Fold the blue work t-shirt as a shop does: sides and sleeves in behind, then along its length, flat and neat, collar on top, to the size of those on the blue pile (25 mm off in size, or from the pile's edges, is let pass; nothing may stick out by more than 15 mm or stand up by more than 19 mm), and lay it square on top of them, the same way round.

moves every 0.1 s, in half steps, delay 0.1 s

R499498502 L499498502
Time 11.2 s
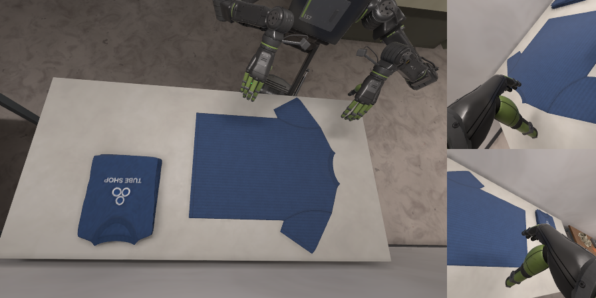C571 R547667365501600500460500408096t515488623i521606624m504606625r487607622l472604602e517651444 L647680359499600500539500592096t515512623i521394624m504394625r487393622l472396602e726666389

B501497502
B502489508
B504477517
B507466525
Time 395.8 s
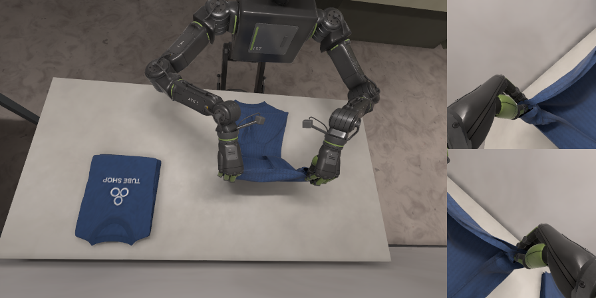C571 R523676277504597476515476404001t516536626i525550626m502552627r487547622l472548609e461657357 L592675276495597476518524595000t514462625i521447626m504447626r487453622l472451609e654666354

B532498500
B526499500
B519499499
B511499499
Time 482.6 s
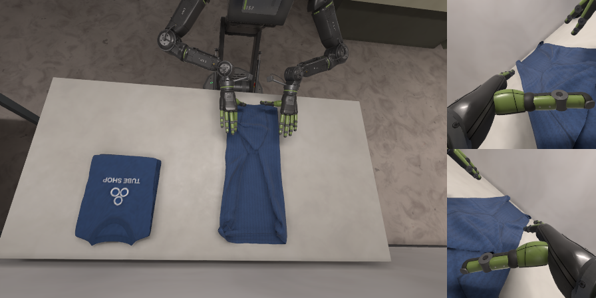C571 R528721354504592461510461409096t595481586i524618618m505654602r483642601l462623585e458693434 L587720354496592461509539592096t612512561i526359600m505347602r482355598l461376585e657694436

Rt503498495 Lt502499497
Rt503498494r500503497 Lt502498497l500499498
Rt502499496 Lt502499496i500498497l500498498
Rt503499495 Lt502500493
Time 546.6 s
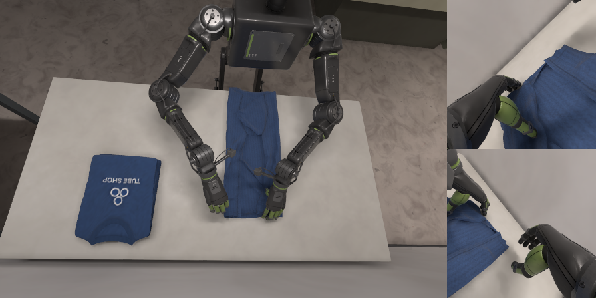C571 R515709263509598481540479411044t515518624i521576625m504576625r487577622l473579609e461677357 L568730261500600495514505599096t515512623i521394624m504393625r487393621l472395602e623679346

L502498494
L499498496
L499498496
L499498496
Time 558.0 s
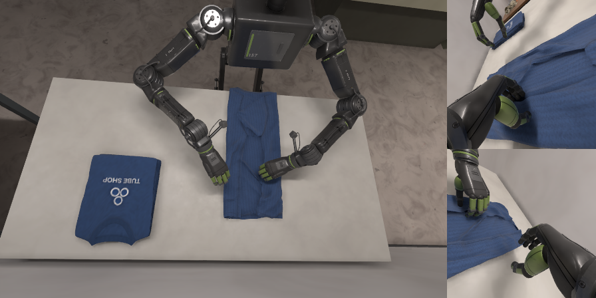C571 R515709290512598483557479421044t515518624i521576625m504576625r487577622l473579609e445677372 L572730299495600499596505528036t515479624i521428625m504428625r488427622l472425609e652681358

L503498503t500496500i500504500m500504500r500505500l500505500
hold
R501496503 L505500504t500496500i500504500m500504500r500505500l500505500
L506500502t500497500i500504500m500504500r500505500l500505500
L506500502t500497500i500504500m500504500r500505500l500505500
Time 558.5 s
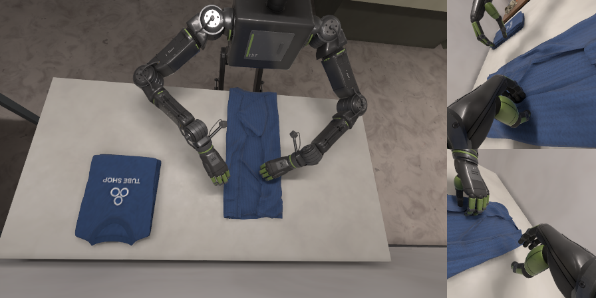C571 R515709290512598483557479421044t515518624i521576625m504576625r487577622l473579609e445677372 L573730300495600499596505528028t515475624i521432625m504432625r488432622l472431609e653681358

L505500504t500497500i500504500m500504500r500505500l500505500
L505498504t500497500i500504500m500504500r500505500l501506500
L506500502t500497500i500504500m500504500r500505500l501506500
L506500502t500497500i500504500m500505500r500505500l500505500
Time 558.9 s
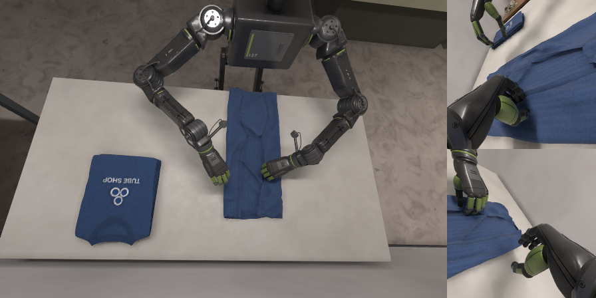C571 R515709290512598483557479421044t515518624i521576625m504576625r487577622l473579609e445677372 L574730300495600499596505528019t515471624i521437625m504438625r488439622l472438609e653681358

L505500504t500502500i500504500m500505500r500506500l500505500
L505500504i500505500m500505500r500506500l500505500
L506500502i500505500m500505500r500506500l500505500
L506500502i500505500m500505500r500506500l500506500
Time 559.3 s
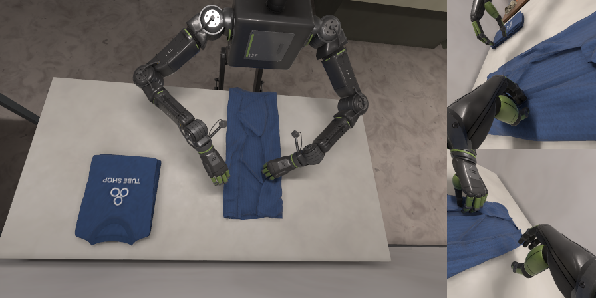C571 R515709290512598483557479421044t515518624i521576625m504576625r487577622l473579609e445677372 L575731300495600499596505528013t515471624i521443625m504443625r488446622l472444609e654681359

L505500504i500505500m500505500r500506500l500506500
Li500505500m500506500
Li500506500m500506500
Li500506498m500506499
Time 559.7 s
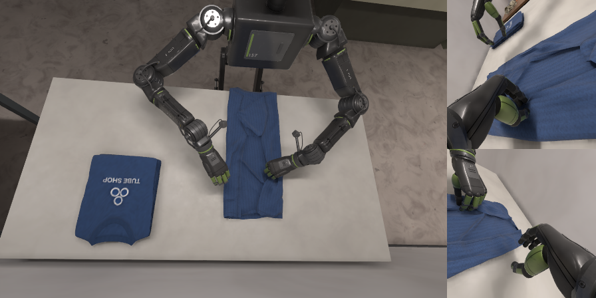C571 R515709290512598483557479421044t515518624i521576625m504576625r487577622l473579609e445677372 L575731300495600499596505528009t515472624i521448626m504449626r488452622l472451609e654681359

Lt500492499m500503498
Lt501484497i499506498m500504497
L499492502t502479495i499505498m501505497
L497484501
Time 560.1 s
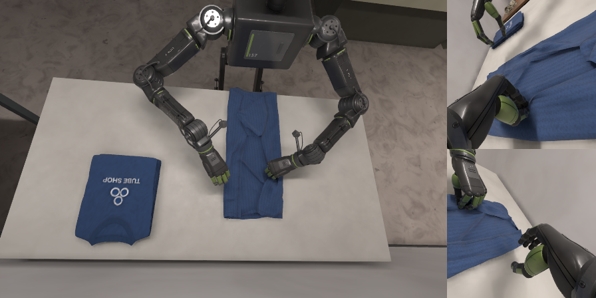C571 R515709290512598483557479421044t515518624i521576625m504576625r487577622l473579609e445677372 L575730300495600499596505528000t515468624i521454624m504452625r488453622l472451609e654681359

L497476501500498500500t502483495i499508497m501505498
L496472501500496500500m500505498
L495472502499496502500
L495476502t502483495i500510496
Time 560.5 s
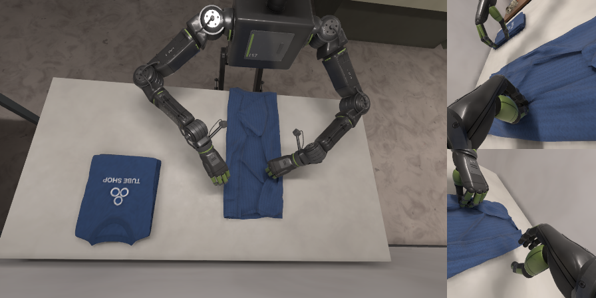C571 R515709290512598483557479421044t515518624i521576625m504576625r487577622l473579609e445677372 L575726300495600499595505530000t515466624i520453625m504453625r488453622l472451609e655679359

L497484501498498499500
hold
Lt500482494
hold
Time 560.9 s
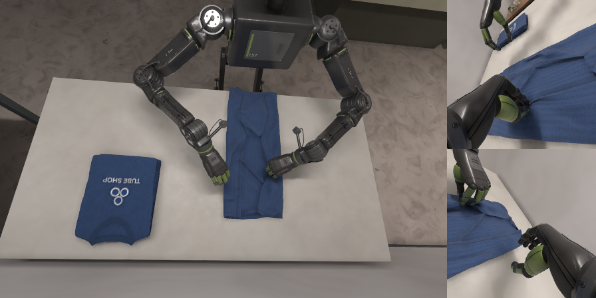C571 R515709290512598483557479421044t515518624i521576625m504576625r487577622l473579609e445677372 L574723300495600498595505531000t516464624i523454624m504454625r488453622l472451609e655678358

hold
Lm501504498
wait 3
L496496501
L489494502
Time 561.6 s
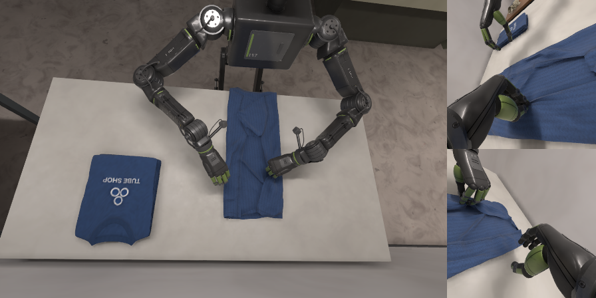C571 R515709290512598483557479421044t515518624i521576625m504576625r487577622l473579609e445677372 L574724300495600498595505531000t515462624i523455624m505453625r488453622l472451609e655678358

L482492502
L478494501
L478496501
L480500502
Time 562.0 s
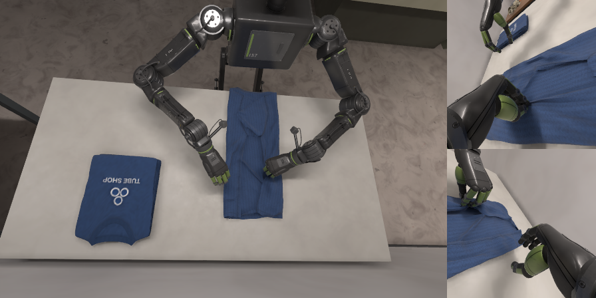C571 R515709290512598483557479421044t515518624i521576625m504576625r487577622l473579609e445677372 L570723300495600498595505531000t515462624i523455624m505453625r488453622l472451609e652678356

L482506502
L487512502
L489516502
L490514503
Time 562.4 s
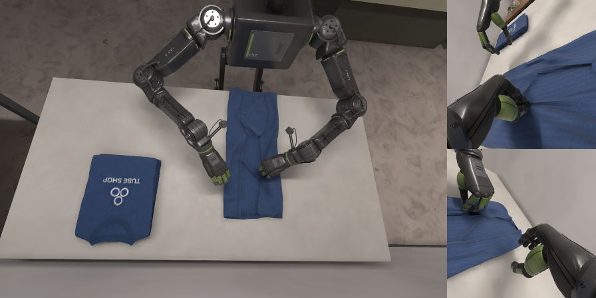C571 R515709290512598483557479421044t515518624i521576625m504576625r487577622l473579609e445677372 L566725300495600498595505531000t515462624i523455624m505453625r488453622l472451609e649679355

L495508502
hold
hold
hold
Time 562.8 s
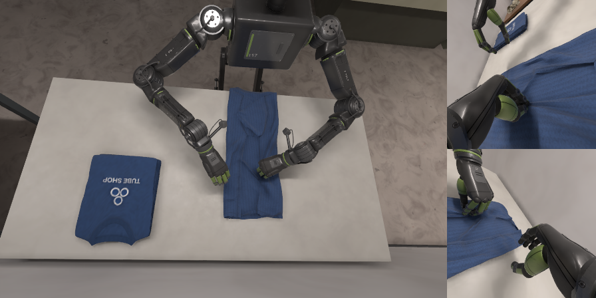C571 R515709290512598483557479421044t515518624i521576625m504576625r487577622l473579609e445677372 L565727300495600498595505531000t515462624i523455624m505453625r488453622l472451609e649680355

L501502503
L499506502
L499510502
L499510502
hold
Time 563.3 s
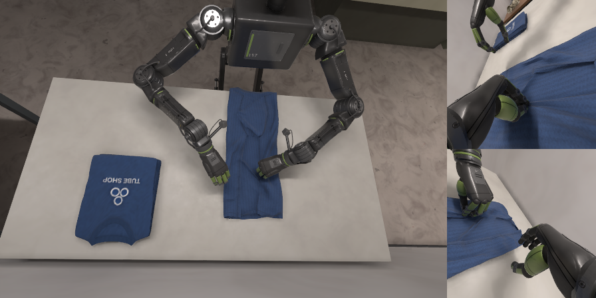C571 R515709290512598483557479421044t515518624i521576625m504576625r487577622l473579609e445677372 L565728300495600498595505531000t515462624i523455624m505453625r488453622l472451609e648681356

hold
hold
Rt500501500i500499500m500499500r500496500l500496500 Lt501487495i497505497m500504497r500499500l500499500
Rt500507499i500497499m500498499 Lt501496498i498497500m499495499r499493500l499493501
Rt500501500i500499500m500499500 Lt500508500i500485502m499487500r500485500l498481501
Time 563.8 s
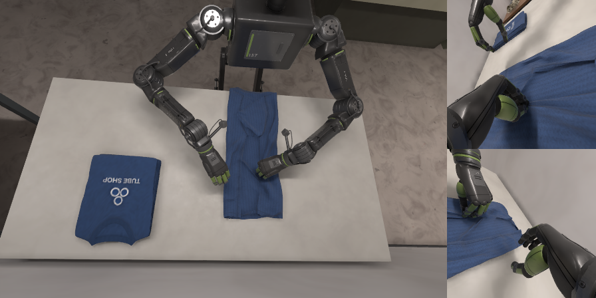C571 R515709290512598483557479421041t515519624i521575625m504575625r487574622l473576609e445677372 L565729300495600498595505531000t515461623i521452624m504452625r487451622l472449610e648681356

Rt500507499i500497500m500498500 Lt500515501i500482501m500484500r500482501l500481500
Rt500500501i500501500m499500500 Lt500516502i500482501r501489500l501489499
Rt500507499i500497500m500498500 Lt500509501i499489500m500489500r500492499l501494499
Rt500501500i500499500m500499500 Lt500502501r500495499l501496499
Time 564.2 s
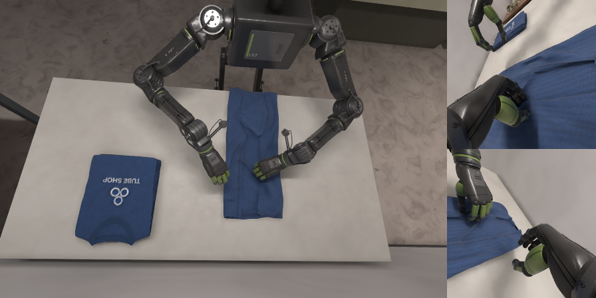C571 R515709290512598483557479421035t515524624i521574625m504574625r487573622l473575609e445677372 L565729300495600498595505531027t515476624i521433626m504435625r488434622l472431610e648681356

Rt500498500m500498500
Lt500499500i500499500
hold
hold
Rt500499500 L502496501
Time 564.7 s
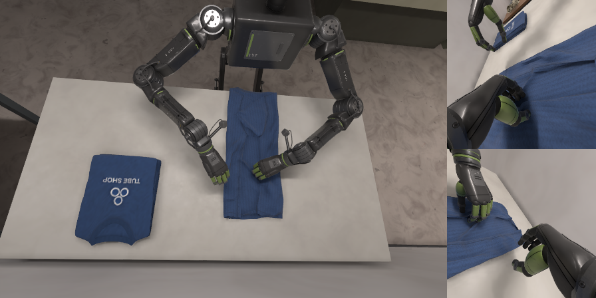C571 R515709290512598483557479421035t515522624i521573625m504572625r487573622l473575609e445677372 L565729300495600498595505531030t515476625i521431625m504431625r488430622l473428609e648681356

L504496501
L504494501
R501498503500498500500 L503494503
R503498503502496501500 L504492501499498502500
R506498502502492501500 L504484501499496502500
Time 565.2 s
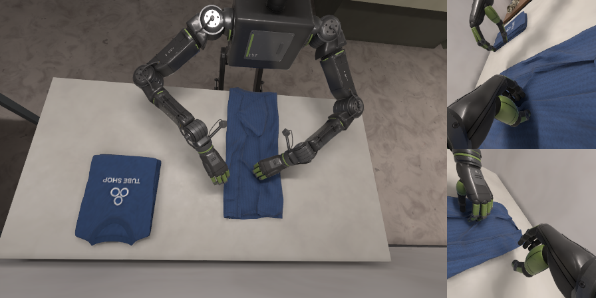C571 R515709290512598483558479421036t515521624i521573625m504572625r487573622l473575609e445677372 L565728300495600498595505531030t515476625i521431625m504430625r488430622l473428609e649681356

R509500503501486503500 L508470503499492502500e513484500
R513502505501482503500 L510458501499488504500e519476500
R517502506503480503500 L513454500499486504500
R523504508503478503500 L519456500499484504500
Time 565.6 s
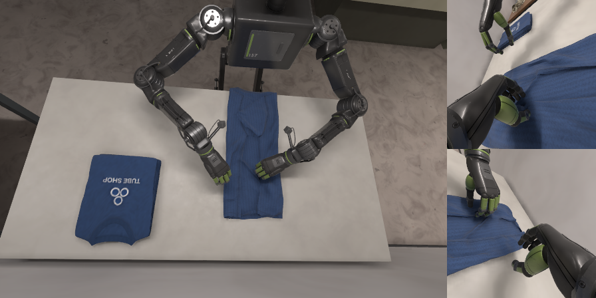C571 R517710290513598486567481428036t515521624i521573625m504572625r487573622l473575609e447676370 L567722300493600497592508538030t515476625i521431625m504430625r488430622l473428609e653677356

R526508509502474505500 L526462499496478505500
R529510508504472508500 L534470499495474507500
R533512508504472508500 L543476498495472507500
R538514507504474508500 L551478495496472505500
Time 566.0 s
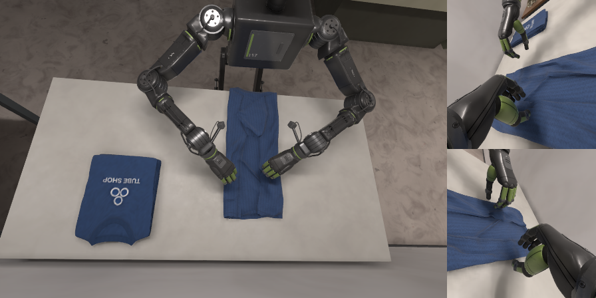C571 R523712292511599491580486442036t515521624i521573625m504572625r487573622l473575609e452677365 L573714299490599493584513553030t515476625i521431625m504430625r488430622l473428609e660675361

R542518508504474506500 L555480494496474505500
R542518508502476505500 L557484495496476505500
R540518508502478505500 L557488495496478505500
R538516507502480505500 L553488493497482503500
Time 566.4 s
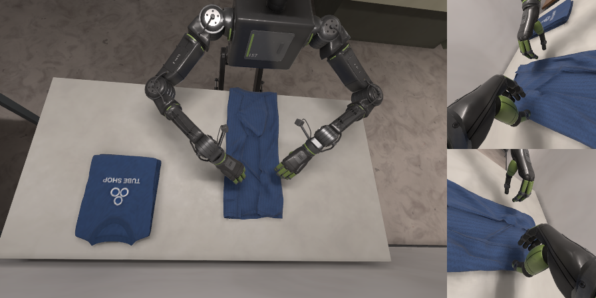C571 R532717293507600496591492458036t515521624i521573625m504572625r487573622l473575609e460679359 L585711297487598488571518568030t515476625i521431625m504430625r488430622l473428609e669674368

R536514506502484505500 L549490494497484503500
R528510506501488503500 L537494496497486503500
R514504503500494500500 L519498500
R501500503500498500500
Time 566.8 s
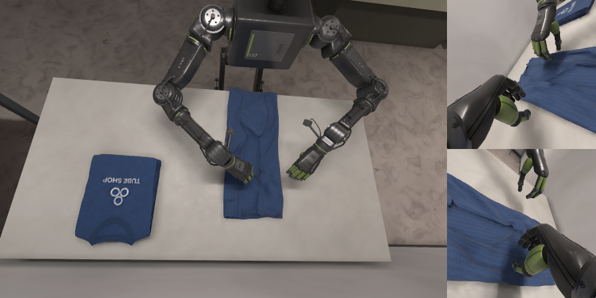C571 R539720294505600498595495469036t515521624i521573625m504572625r487573622l473575609e465679356 L594709296486598484563521575030t515476625i521431625m504430625r488430622l473428609e673673373

hold
hold
hold
hold
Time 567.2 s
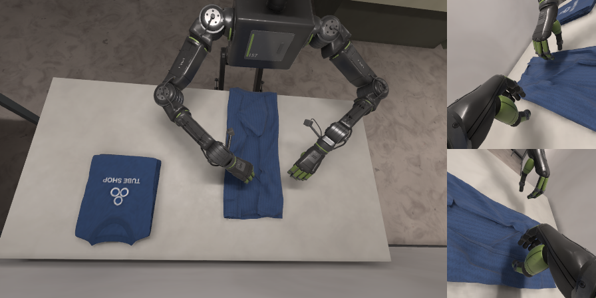C571 R539720294505600498595495469036t515521624i521573625m504572625r487573622l473575609e465679356 L594709296486598484563521575030t515476625i521431625m504430625r488430622l473428609e673673373

R497498501
L499496502
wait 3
R501504504t500502500r500499500l500499500
R502512507500498500500t500506499i500498500m500499500e500500500
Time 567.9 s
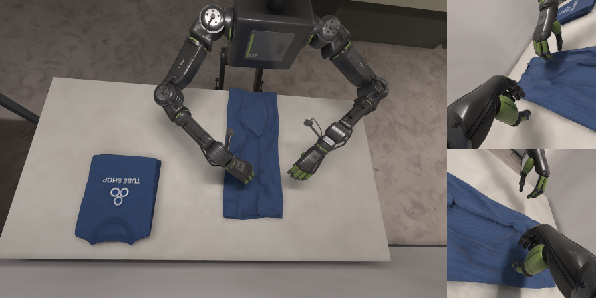C571 R539720294505600498595495469036t515521624i521573625m504572625r487573622l473575609e465680356 L594709296486598484563521575030t515476625i521431625m504430625r488430621l473428609e673673373

R501518509500496500500t500502500i500499500
R502518507t500506499i500497500m500498500
R502522507500498500500t500497500i500500501m500500501
R502524505500496500500m500500501
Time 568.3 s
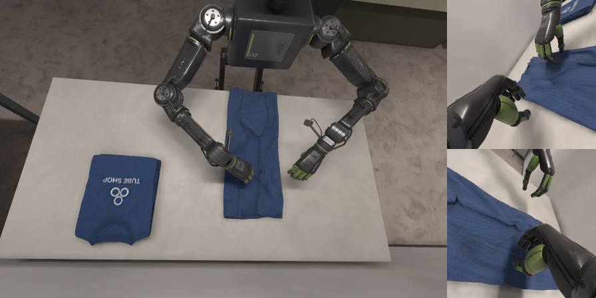C571 R539724295505600499596495471029t515526624i521570625m504571625r487572622l472574609e465681357 L594709296486598484563521575030t515476625i521431625m504430625r488430622l473428609e673673373

R501524503t500496501i500501500m500501500
R501522503
R499518502
R499514502
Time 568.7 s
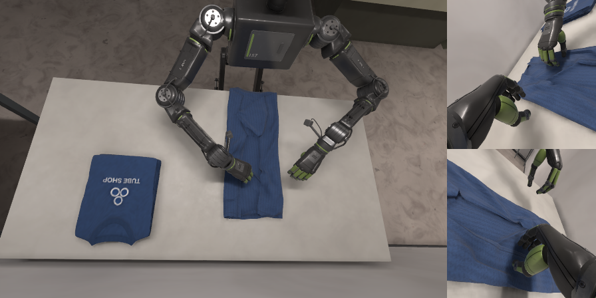C571 R540730296505600499596495472034t515522624i521571625m504572625r487572622l472574609e466683358 L594709296486598484563521575030t515476625i521431625m504430625r488430622l473428609e673673373

R499508502
hold
hold
R497498501499500502500
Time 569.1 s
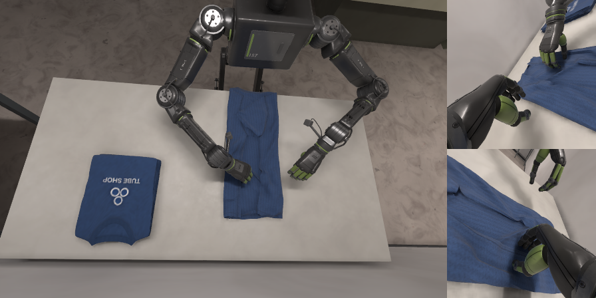C571 R540732296505600499596495472034t515522625i521571625m504572625r487572622l472574609e466684358 L594709296486598484563521575030t515476625i521431625m504430625r488430622l473428609e673673373

R497500501501500504500
hold
R499500502501500503500
R499500502501500503500
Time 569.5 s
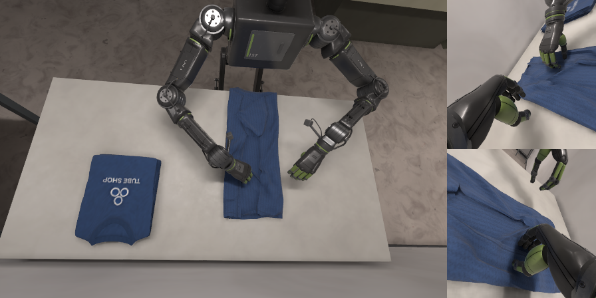C571 R539732295502600499596498472034t515523624i521571625m504572625r487572622l472574609e467683357 L594709296486598484563521575030t515476625i521431625m504430625r488430622l473428609e673673373

Rt500499500
hold
hold
R497498503t500505500i500495500m500495500r500495500l500495500
R495500502 L499498502
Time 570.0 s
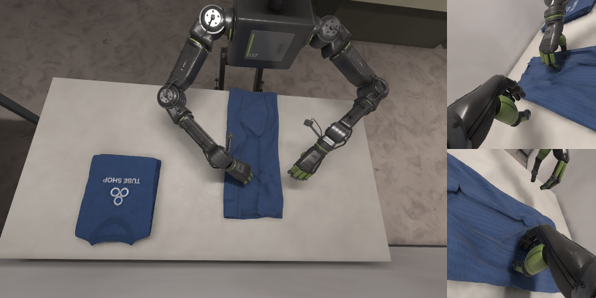C571 R539732296501600500596499472032t515524624i521570625m504571625r487571622l472573609e467683357 L594709296486598484563521575030t515476625i521431625m504430625r488430622l473428609e673673373

R495500502i500495500m500495500r500495500l500495500
R497498503t500504500i500495500m500495500r500495500l500495500
R496500505t500504500i500495500m500495500r500495500l500495500
Rt500504500i500495500m500495500r500495500l500495500
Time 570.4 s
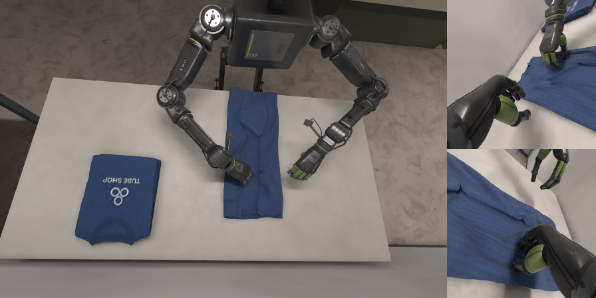C571 R538732296501600500596499472020t515529624i521563626m504564625r487564622l472566609e466683357 L594709296486598484563521575030t515476625i521431625m504430625r488430622l473428609e673673373

R495500502t500504500i500494500m500495500r500495500l500495500
R495500502t500505500i500494500m500495500r500495500l500495500
R497500503t500505500i500494500m500494500r500495500l500494500
R497500503t500505500i500494500m500494500r500494500l500494500
